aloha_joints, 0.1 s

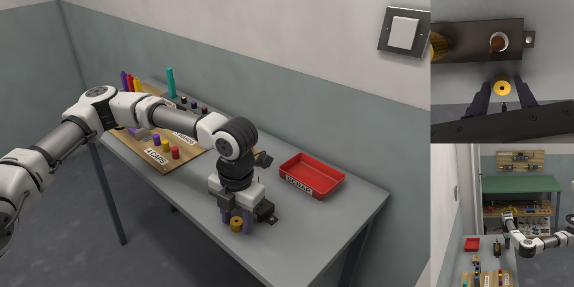R joints -34 92 85 114 86 94 90, 650 -173 18, -1 0 -100, 18 -98 0, 44. Torso joints 538. Base. Camera 314 -517 566, 53 63 -57, 74 -67 -5
[-0.600, 1.608, 1.481, 1.997, 1.493, 1.641, 1.562, 0.40, 0.538, 0.000, 0.000, 0.000]

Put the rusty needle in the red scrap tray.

[-0.598, 1.648, 1.447, 2.008, 1.486, 1.656, 1.548, 0.31, 0.538, 0.000, 0.000, 0.000]
